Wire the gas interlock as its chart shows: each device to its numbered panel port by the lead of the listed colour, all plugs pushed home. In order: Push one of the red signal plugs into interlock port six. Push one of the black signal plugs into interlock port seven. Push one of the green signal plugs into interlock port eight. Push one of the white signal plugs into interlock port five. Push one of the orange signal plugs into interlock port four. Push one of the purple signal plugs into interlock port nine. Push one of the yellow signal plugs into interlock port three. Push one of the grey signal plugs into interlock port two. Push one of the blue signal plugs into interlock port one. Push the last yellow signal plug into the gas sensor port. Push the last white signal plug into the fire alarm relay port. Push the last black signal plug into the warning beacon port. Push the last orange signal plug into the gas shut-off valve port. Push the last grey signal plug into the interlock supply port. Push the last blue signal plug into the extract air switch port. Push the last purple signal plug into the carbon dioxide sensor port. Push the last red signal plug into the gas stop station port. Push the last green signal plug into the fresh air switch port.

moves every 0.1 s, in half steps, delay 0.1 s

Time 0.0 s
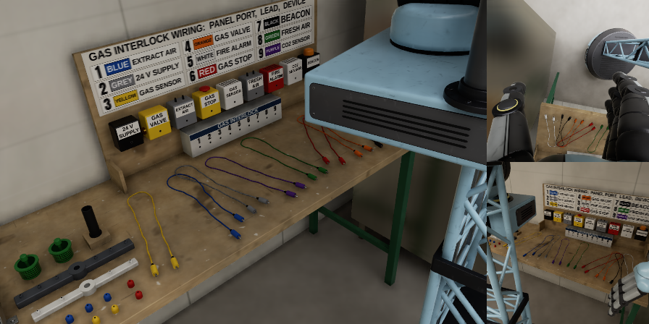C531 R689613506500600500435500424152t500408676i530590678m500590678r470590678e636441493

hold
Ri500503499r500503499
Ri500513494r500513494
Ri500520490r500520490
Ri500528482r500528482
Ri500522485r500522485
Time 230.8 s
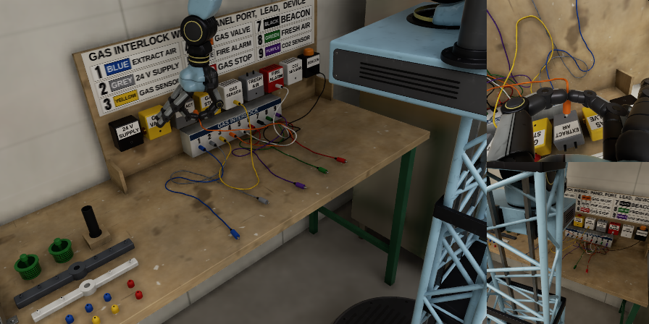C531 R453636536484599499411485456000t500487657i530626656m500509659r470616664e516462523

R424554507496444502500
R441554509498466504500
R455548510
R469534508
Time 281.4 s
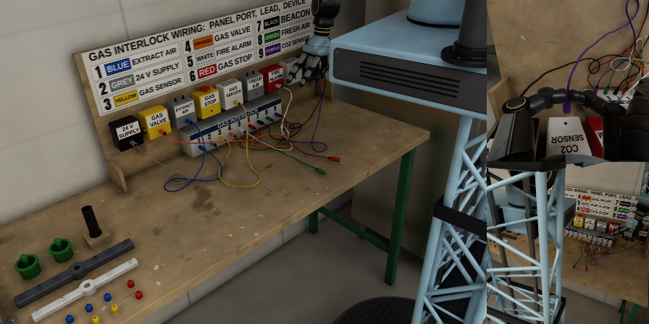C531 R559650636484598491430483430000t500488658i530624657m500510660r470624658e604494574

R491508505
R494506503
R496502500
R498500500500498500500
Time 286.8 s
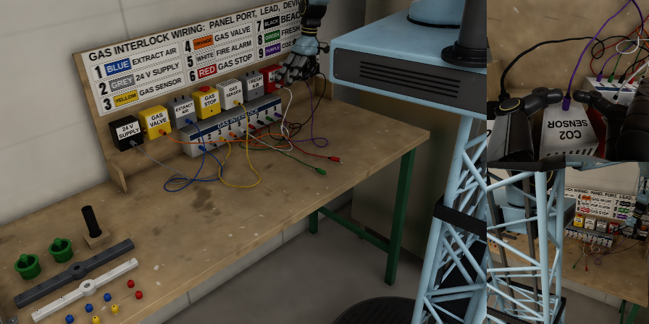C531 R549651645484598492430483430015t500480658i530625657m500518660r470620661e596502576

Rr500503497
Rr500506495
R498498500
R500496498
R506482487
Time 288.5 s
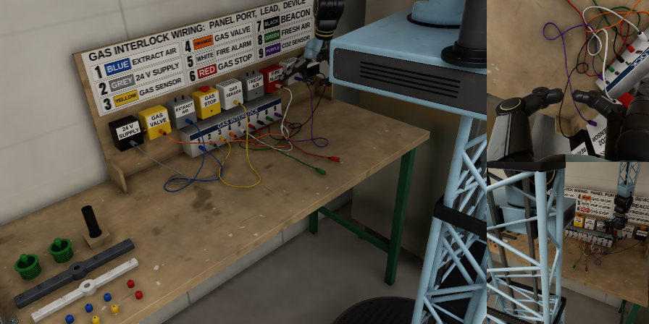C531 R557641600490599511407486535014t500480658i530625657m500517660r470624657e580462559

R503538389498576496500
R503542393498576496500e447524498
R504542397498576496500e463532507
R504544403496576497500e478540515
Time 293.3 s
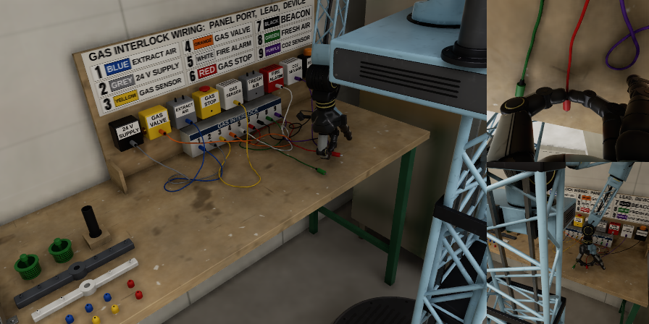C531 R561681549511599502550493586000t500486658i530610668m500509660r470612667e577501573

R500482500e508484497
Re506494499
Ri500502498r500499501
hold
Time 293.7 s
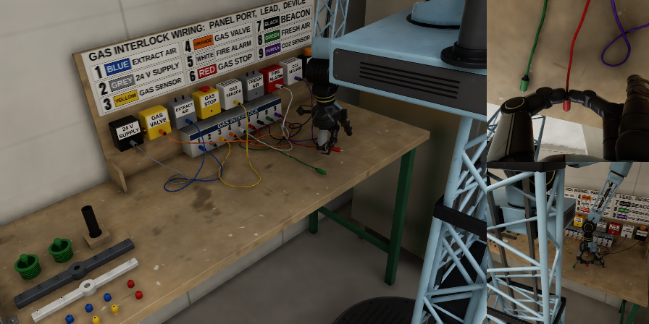C531 R561677549511599502550493586000t500486658i530611668m500509660r470611667e577497573

hold
Ri500499501
Ri500507494r500507495
Ri500511491r500511491
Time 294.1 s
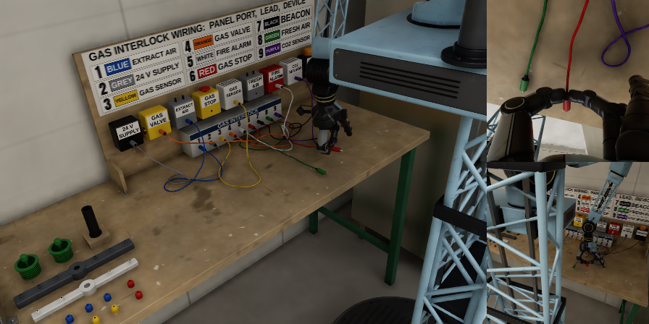C531 R561677549511599502550493586000t500486658i530613666m500509660r470610668e577497573

Ri500511491r500511491
Rr500510492
Ri500504497r500505496
Ri500503497r500503498
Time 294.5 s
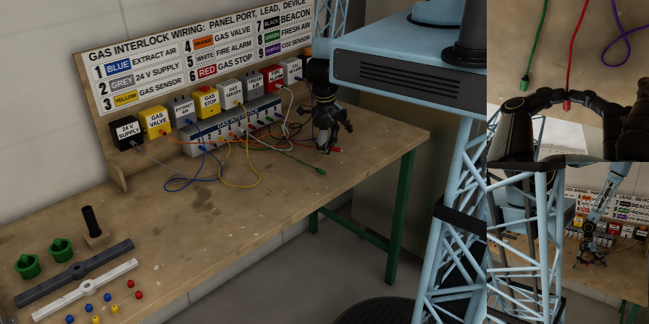C531 R561677549511599502550493586000t500486658i530623658m500509660r470621659e577497573

Rr500502498
hold
hold
hold
R496488500502490500500
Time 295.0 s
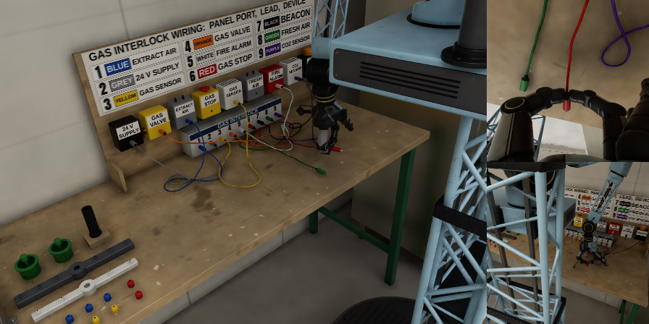C531 R561677549511599502550493586000t500486658i530626655m500509660r470626656e577497573

R492474501502476500500
R482462502502462500500
R474454503502450500500
R464446504502440500500
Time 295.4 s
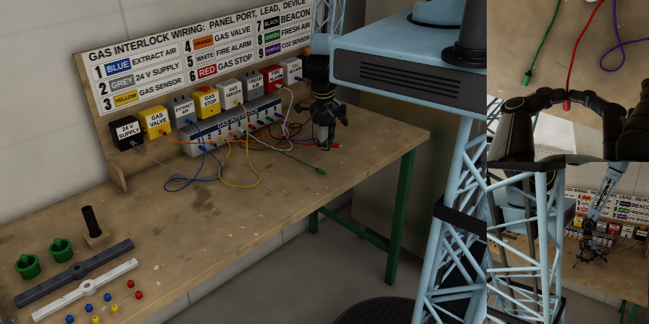C531 R559672549510599505536492593000t500486658i530626655m500509660r470626655e573492570

R454442506502434500500
R444440505504432500500e427432448
R434442506504430500500e429434444
R431448508502430500500
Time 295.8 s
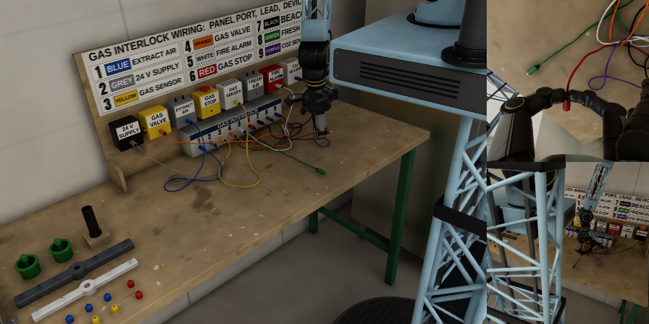C531 R550661551506599511490490599000t500486658i530626655m500509660r470626655e559478561

R425452511502432500500
R419454512502432502500
R415458512502432502500i500500501
R415464516500430502500
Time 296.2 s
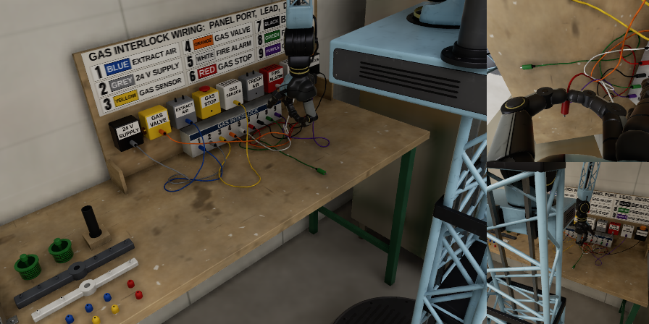C531 R534650553499599514442488581000t500487658i530626655m500509660r470626655e545466549

R413468517500430502500
R414472519500432502500
R414476519500432502500
R414482521500432502500
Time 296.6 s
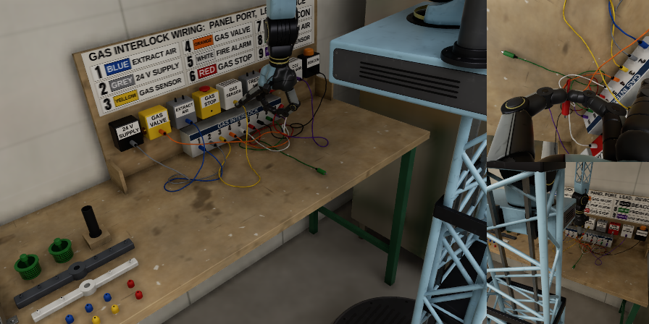C531 R515643556491599512410487541000t500487658i530626656m500509660r470626655e536460539

R416488522500432504500
R420496524498430504500
R427500525498430504500
R431506529498432502500
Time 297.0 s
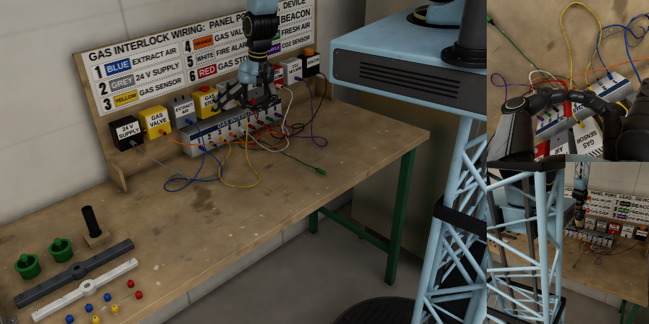C531 R497640560485599505401486491000t500487658i530626656m500508660r470626655e533461538

R435514528498432502500e513542537
R445520529498436502500e515548540
R457524527496444502500e515550540
R465528526498462502500e508548533
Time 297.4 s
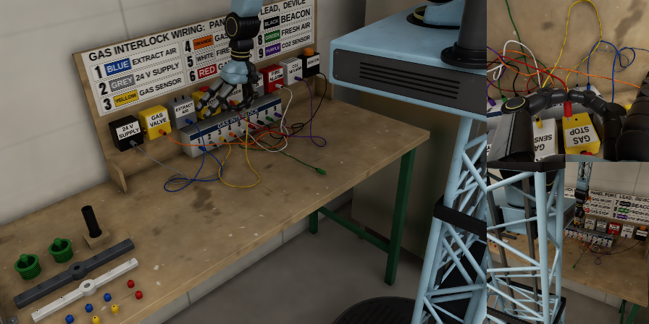C531 R483643566484599496418485445000t500487658i530626656m500508660r470626655e535469544

R471532526498480502500e499548524
R478528519
R484518514500500502500
R489510509
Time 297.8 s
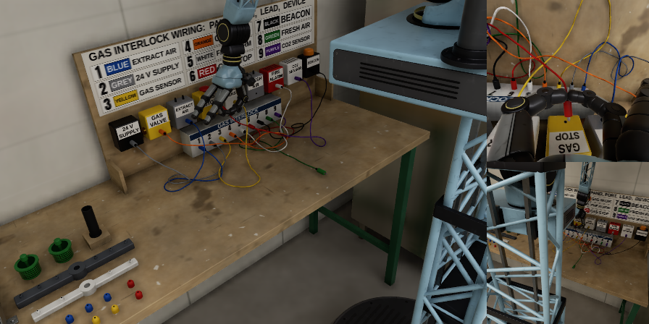C531 R477649571485598491430483430000t500487658i530626656m500508660r470626655e535479550

R491508507
R494508503
R496504502
hold
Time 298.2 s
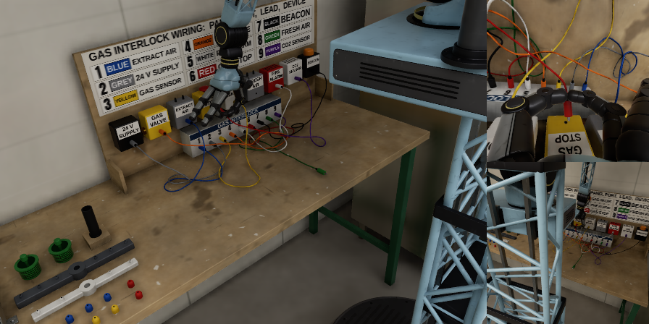C531 R475652572484598492430483431000t500487658i530626656m500508660r470626655e534481550

hold
R498500500
hold
hold
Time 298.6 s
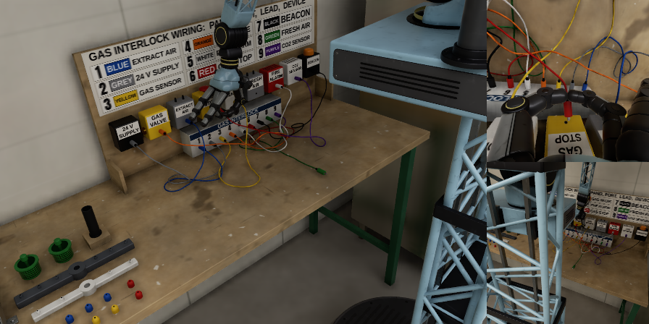C531 R474652573484598492430483431000t500487658i530626656m500508660r470626655e534482550

hold
R497506504
R489512511
R482518518
R479518523
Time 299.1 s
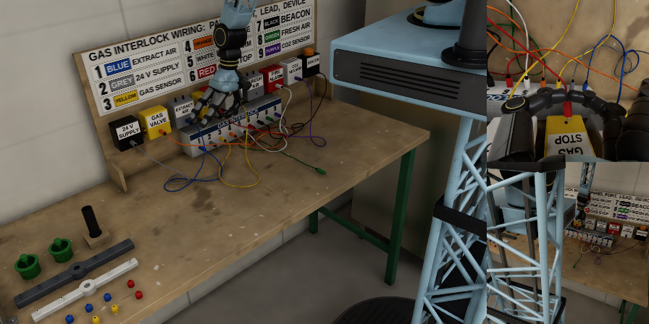C531 R473653574484598492430483431000t500487658i530626656m500508660r470626655e533483551

R480516521
R484510518
R489508511
R493506507
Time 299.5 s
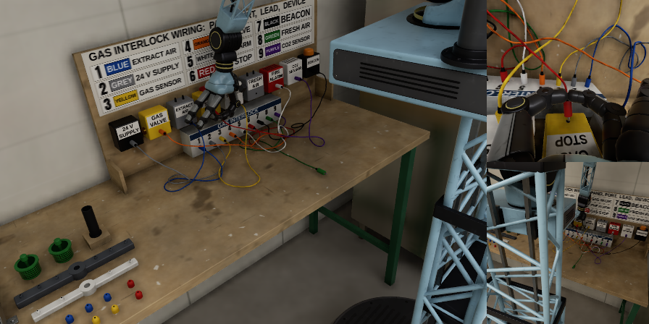C531 R469656578484598492430483431000t500487658i530626656m500508660r470626655e532489552

R495504505
R495504505
hold
R496498502
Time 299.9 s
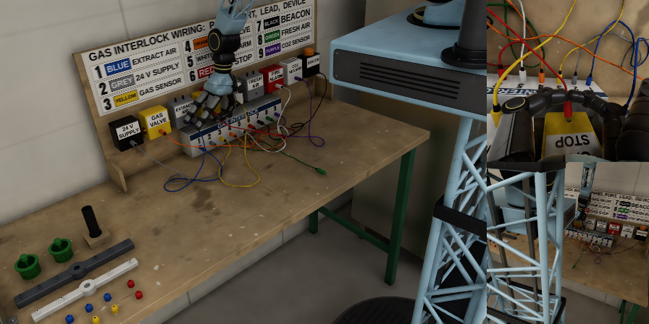C531 R468658579484598492430483431000t500487658i530626656m500508660r470626655e531491552

hold
hold
hold
R498484498
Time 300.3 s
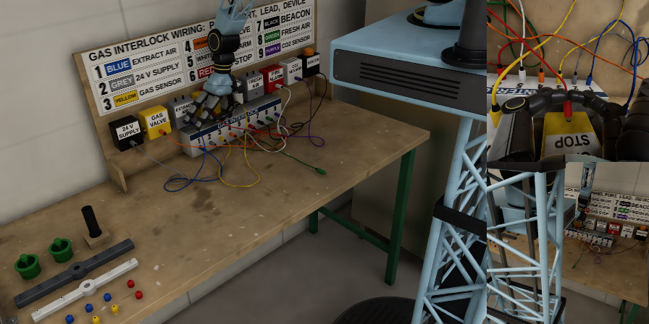C531 R468658579484598492430483431000t500487658i530626656m500509660r470626655e531491552

R499472492
R497466490
R497470492
R496482498
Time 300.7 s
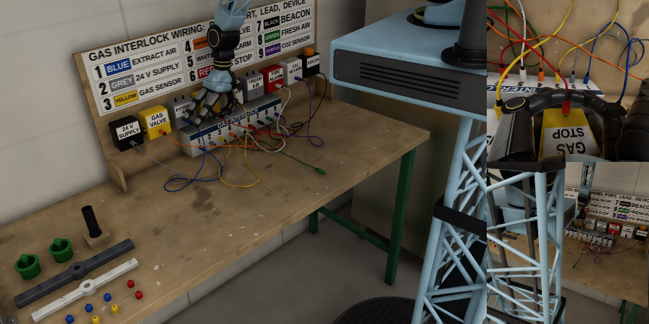C531 R468653578484598492430483431000t500487658i530626656m500509660r470626655e531487551

R497492504
R495496509
R491496511
R489496511
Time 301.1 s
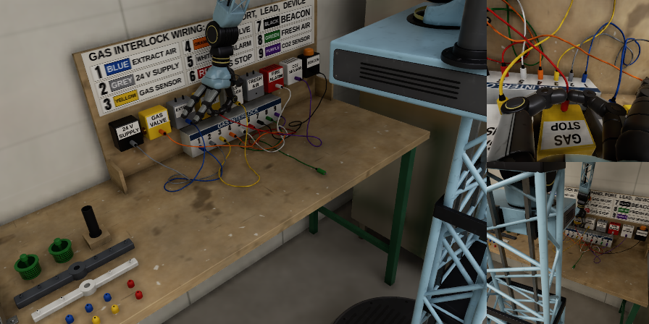C531 R467651578484598492430483431000t500486658i530626656m500509660r470626655e532485550

R489496511
hold
hold
hold
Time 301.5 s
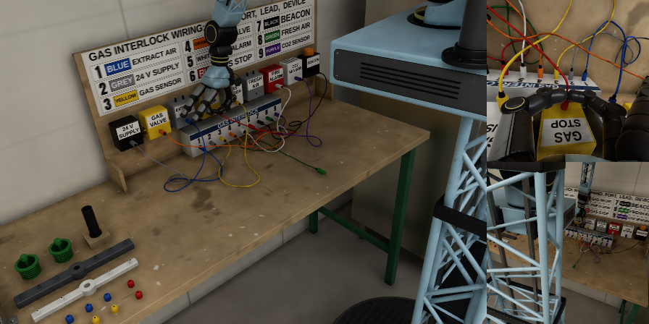C531 R466651579484598492430483431000t500486659i530626656m500509660r470626655e531486550

R495498507
R495498507
R493498509
R491500511
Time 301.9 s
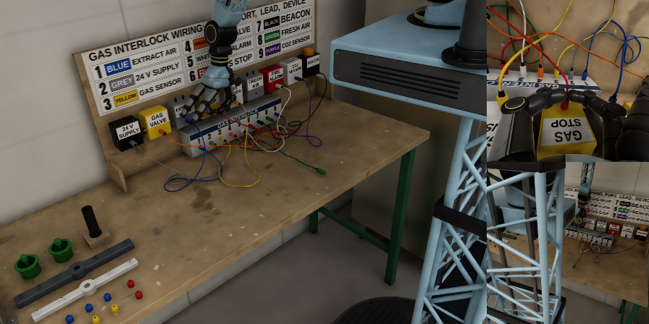C531 R466651579484598492430483431000t500486659i530626656m500509660r470626655e531486550

R491500511
hold
hold
R498498502
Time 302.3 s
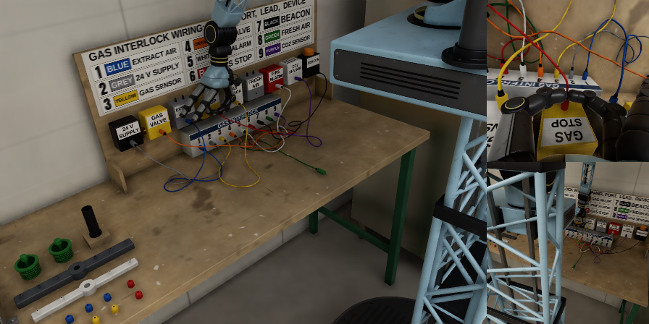C531 R466651580484598492430483431000t500486659i530626656m500509660r470626655e531487551

R502498498
R503498496
hold
hold
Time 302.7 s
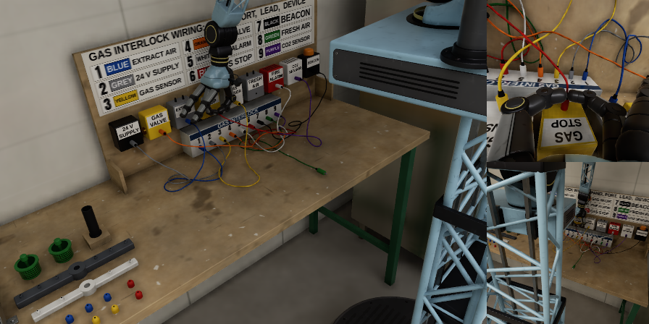C531 R466651579484598492430483431000t500486659i530626656m500509660r470626655e531486551

hold
Rt500502498m500497498
Rt500501499m500499499
Rt500499500m500501500
hold
Rt500499500m500502500
Rt500498500
Rt500496500m500504500
Rt500495500m500506500r500499501
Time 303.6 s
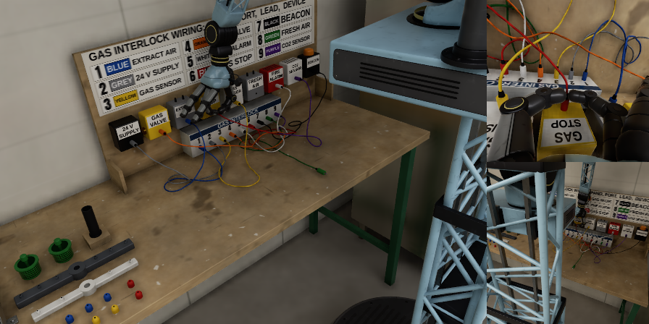C531 R466651579484598492430483431003t500485659i530626656m500511660r470626655e532486551

Ri500499501
Rt500498499
Rr500499501
Rm500501500
hold
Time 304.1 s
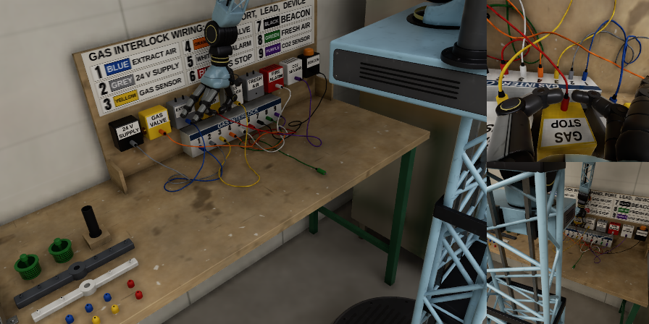C531 R466651579484598492430483431013t500481657i530625657m500517660r470625657e532486551

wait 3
R502496498
R509482491
R520468481
R535458470500510500500
R547456460500524500500
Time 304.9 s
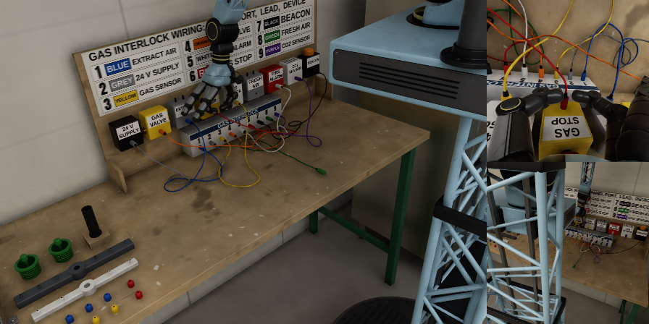C531 R468648577484598492430483431013t500481657i530625657m500517660r470625657e533482550

R555462457502546498500
R559474457502564498500
R561484458500574498500
R566492460500576498500
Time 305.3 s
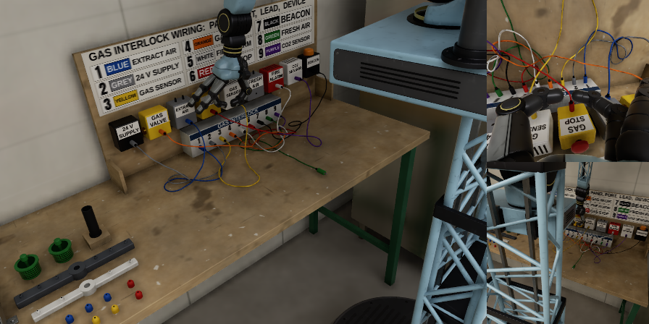C531 R479640569483598499412484455013t500481657i530625657m500517660r470625657e534467542

R572500461502576496500
R574504459502574496500
R574510459500574496500
R576516461500574496500
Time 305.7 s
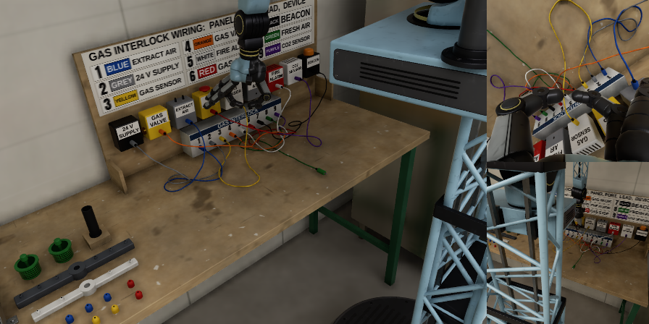C531 R494639561486599508402485510013t500481657i530625657m500517660r470625657e530460534

R578522460500576496500
R578524458500576496500e492510503
R578528458498574496500e502516518
R578530462498574496500e511522527
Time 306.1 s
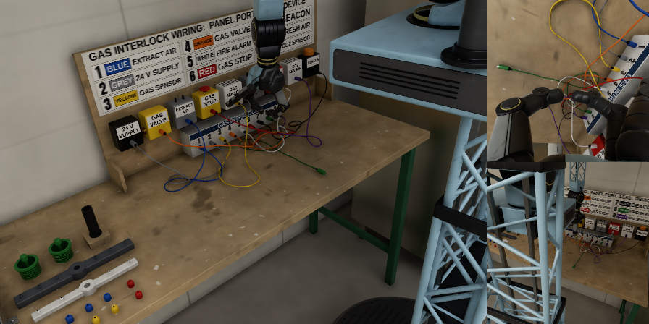C531 R510643552494599514422487561013t500481657i530625657m500517660r470625657e528460533

R574534465498574496500
R572536463498574496500
R568536465498574498500
R567536468498576498500
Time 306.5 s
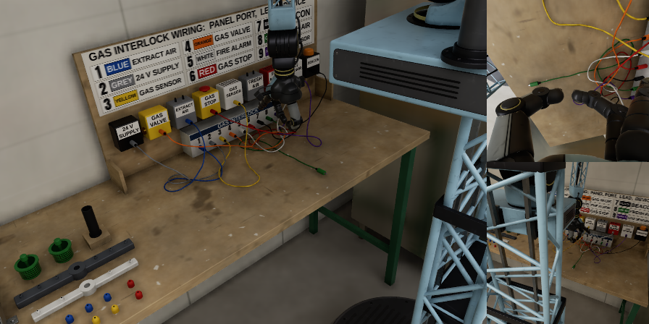C531 R527650545503599513466489593013t500481657i530625657m500517660r470625657e533466541

R561536470496576498500
R555538471496574500500
R549538472496574500500e581554569
R545534476496574500500e584556562
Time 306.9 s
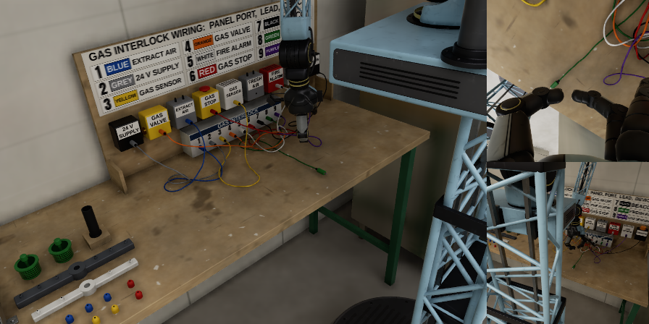C531 R540658538510599507521491597013t500481657i530625657m500517660r470625657e545476554

R534530480498568500500
R524526483498560500500
R516520486498548500500
R509514493498534502500
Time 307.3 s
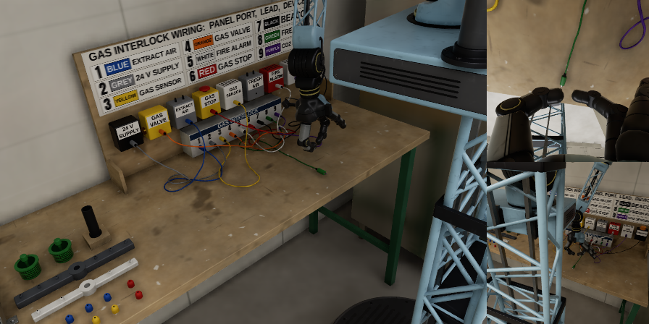C531 R548665533512599500566492575013t500481657i530625657m500517660r470625657e560486565

R503506496498518502500
hold
R500500500
hold
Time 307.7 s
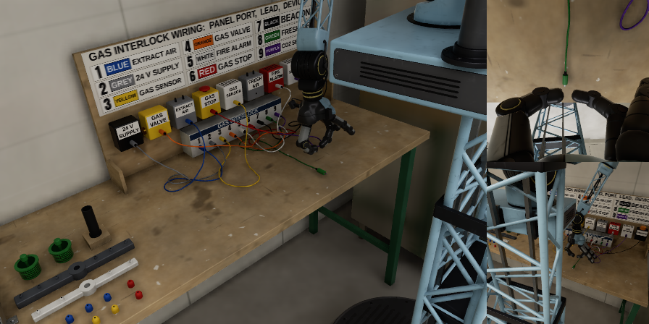C531 R549666532511599497578493563013t500481657i530625657m500517660r470625657e566489568

hold
hold
R498514502
R496530502
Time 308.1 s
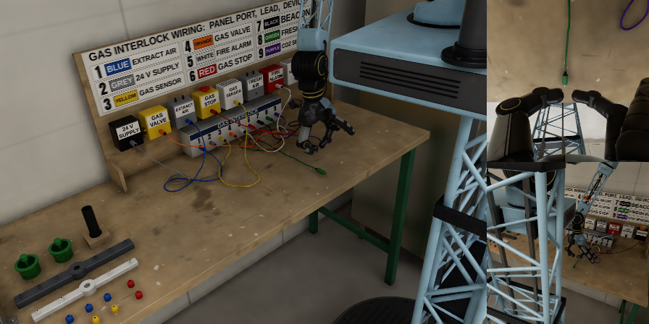C531 R549666532511599497577493563013t500481657i530625657m500517660r470625657e566489568

R497548504
R497560504502500500500e500566516
R496564502e502572516
R498558500e501566512
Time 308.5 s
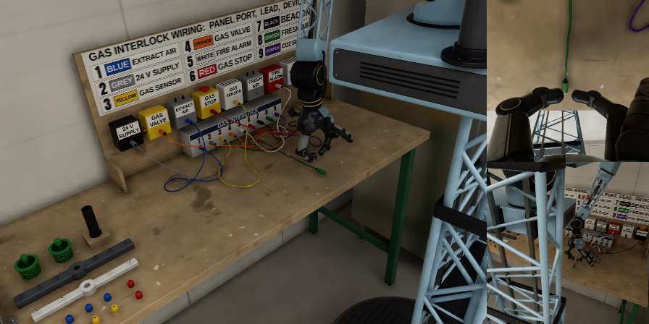C531 R548676533511599498577493563013t500481657i530625657m500517660r470625657e565499570

R500546500e505552509
R500532502e507536507
R500516502e504518503
R500508500e502510502
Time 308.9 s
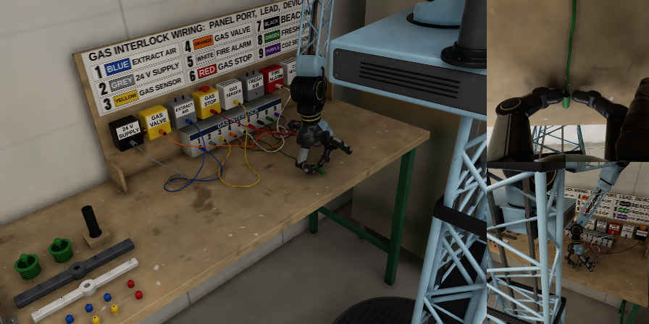C531 R548686533511599498577493563013t500481657i530625657m500517660r470625657e565510572

Re504506502
hold
hold
Rt500503500m500497500
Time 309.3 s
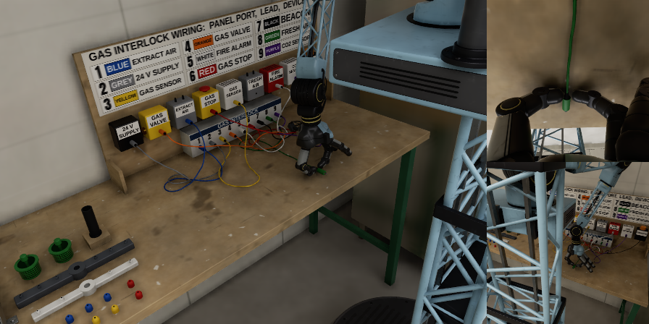C531 R548687533511599498577493563013t500481657i530625657m500517660r470625657e566511573

Rt500505500m500495500
hold
Rt500504500m500495500
Rt500503500m500495500
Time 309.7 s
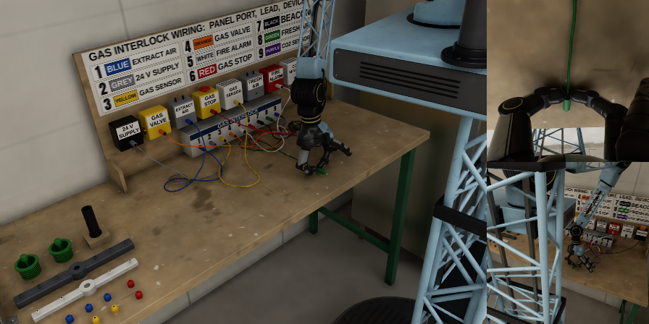C531 R548687533511599498577493563005t500484657i530625657m500513660r470625657e566511573

Rt500500499m500497498r500499501
Rt500504497i500496503m500492495r500495504
Rt500508494i500493506m500486490r500493506
Rt500511494i500492506m500484490r500492506
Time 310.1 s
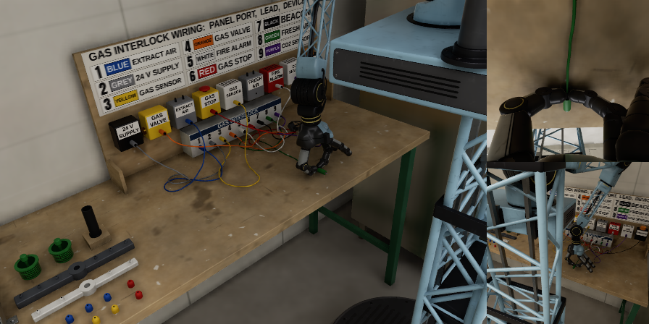C531 R548687533511599498577493563002t500485657i530624658m500510659r470624658e566511573

Rt500510495i500492506m500485492r500492506
Rt500507497i500492506m500489495r500492506
Rt500504498i500492505m500493497r500492505
Rt500503499i500492505m500496499r500492505
